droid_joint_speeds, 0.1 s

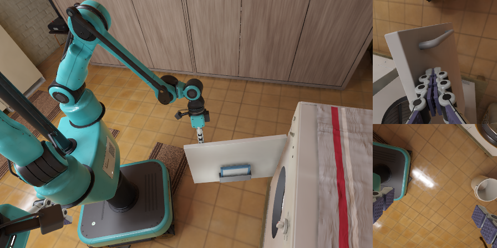R joints 56 -9 84 0 90 -56, 248 -479 1104, 0 0 -100, 0 -100 0, 116. L joints -16 44 147 18 86 9, 533 -40 712, -3 -32 -95, 10 94 -32, 0. Torso joints 29. Camera 520 -564 1500, -4 64 -77, 98 -13 -15

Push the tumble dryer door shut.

[0.00, 0.00, 0.00, 0.00, 0.00, 0.00, 0.00, -0.36, 0.05, 0.06, 0.04, -0.45, 0.91, 1.00, 0.000]
